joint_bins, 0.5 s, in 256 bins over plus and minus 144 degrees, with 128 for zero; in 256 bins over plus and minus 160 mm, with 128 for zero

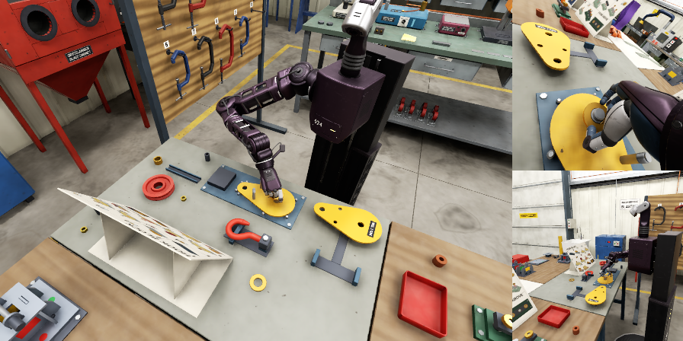R joints 52 45 -73 128 61 -57 23, 350 -1 50, -18 13 -97, 51 86 2, 28, tips 13 12 91, 13 66 91, 5 38 52, -9 36 47, -18 35 43. Torso joints 682. Base. Camera 844 371 787, -50 -50 -71, -72 70 2

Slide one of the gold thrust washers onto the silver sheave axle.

127 128 128 127 127 129 127 40 129 128 127 128 128 128 128 128 128 128 128 128 128 128 128 128 128 128 128
